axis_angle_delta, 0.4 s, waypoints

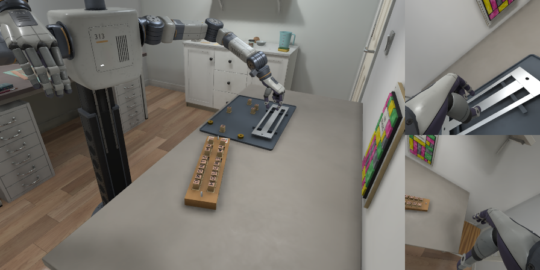R 469 -328 1262, 0 0 -100, 100 0 0, 96, tips 15 -12 123, 21 106 124, 4 106 125, -13 107 122, -28 104 102. L 541 533 954, 0 -1 -100, -96 -27 0, 16, tips 15 -25 124, 15 -69 126, 6 -43 74, -10 -40 66, -21 -39 59. Base. Camera 1046 -487 1434, -59 63 -50, 73 69 1

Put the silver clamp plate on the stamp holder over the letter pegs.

right position: 0.1 0.0 0.0
left position: -0.3 1.9 -3.3; rotation: 0.51 0.49 -0.71 0.7; gripper: 1.6; thumb: 0.0 0.0 0.0; index: 0.0 0.0 0.0; middle: 0.0 0.0 0.0; ring: 0.0 0.0 0.0; little: 0.0 0.0 0.0
base: 0.0 0.0 0.0
